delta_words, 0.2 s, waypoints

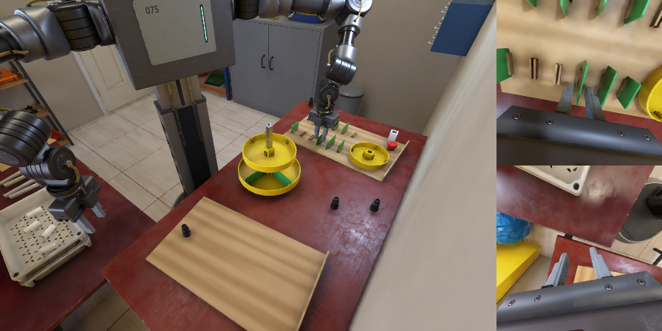R -437 539 388, 0 100 0, 11 0 99, 40. L 274 636 854, 0 100 -1, 74 -1 -67, 22. Base. Camera 679, -3 68 74, 100 5 0

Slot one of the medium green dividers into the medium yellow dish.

R tipaway 0 L right 0 close 22 B500500500
